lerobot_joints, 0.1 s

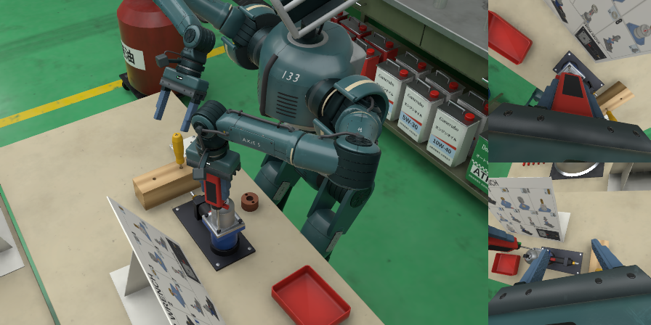R joints 129 37 -102 132 -96 66 -98, 397 -47 314, 57 26 -78, 34 -94 -6, 80. L joints 122 44 -108 111 114 -87 92, 401 171 262, -2 -1 -100, 49 -87 0, 42. Torso joints 403. Base. Camera 807 954 1163, -39 -62 -68, -85 53 -1
{"right_j1.pos": 129.3, "right_j2.pos": 36.7, "right_j3.pos": -101.9, "right_j4.pos": 131.5, "right_j5.pos": -96.3, "right_j6.pos": 65.6, "right_j7.pos": -98.5, "right_grip.pos": 73, "left_j1.pos": 122.0, "left_j2.pos": 44.5, "left_j3.pos": -107.7, "left_j4.pos": 111.5, "left_j5.pos": 114.0, "left_j6.pos": -87.0, "left_j7.pos": 92.2, "left_grip.pos": 38, "t1.pos": 402.6, "forward.pos": 0.0, "left.pos": 0.0, "turn_left.pos": 0.0}

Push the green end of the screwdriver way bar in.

{"right_j1.pos": 129.3, "right_j2.pos": 36.6, "right_j3.pos": -101.9, "right_j4.pos": 131.4, "right_j5.pos": -96.2, "right_j6.pos": 65.6, "right_j7.pos": -98.6, "right_grip.pos": 73, "left_j1.pos": 121.5, "left_j2.pos": 44.5, "left_j3.pos": -107.9, "left_j4.pos": 111.5, "left_j5.pos": 114.0, "left_j6.pos": -86.8, "left_j7.pos": 92.1, "left_grip.pos": 24, "t1.pos": 402.4, "forward.pos": -0.2, "left.pos": 0.0, "turn_left.pos": 0.0}
